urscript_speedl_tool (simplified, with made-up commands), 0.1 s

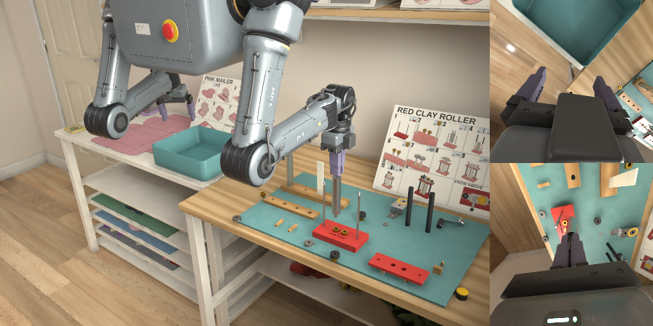R 218 570 1120, 0 100 1, 66 -1 76, 8. L -273 517 1511, 7 97 25, 98 -2 -19, 94. Base. Camera 783, -3 43 90, 100 7 0

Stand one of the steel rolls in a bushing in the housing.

right: speedl(in_tool([-0.046, -0.078, 0.030, 0.03, 0.00, -0.06]), a=5)
right: rq_move(255)
left: speedl(in_tool([0.000, 0.000, 0.000, 0.00, 0.00, 0.00]), a=5)
left: rq_move(0)
set_base([0.000, 0.000, 0.00])
